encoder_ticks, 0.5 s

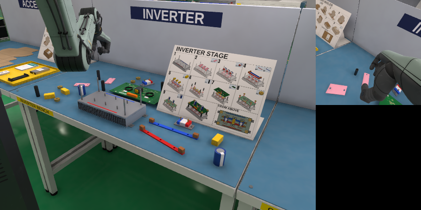R joints -56 17 92 -5 -71 30, 425 532 162, -12 21 -97, 86 51 0, 33, tips 21 20 136, 22 90 131, 8 52 90, -14 49 80. Torso joints 763. Base. Camera -79 -628 517, 55 70 -46, 79 -62 0
1416,2245,3100,1995,1241,2384,33,21,20,136,22,90,131,8,52,90,-14,49,80,763,0,0,2048

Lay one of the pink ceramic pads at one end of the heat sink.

1375,2244,2909,2157,1457,2259,29,22,23,129,22,89,131,8,52,90,-14,49,80,763,0,0,2048
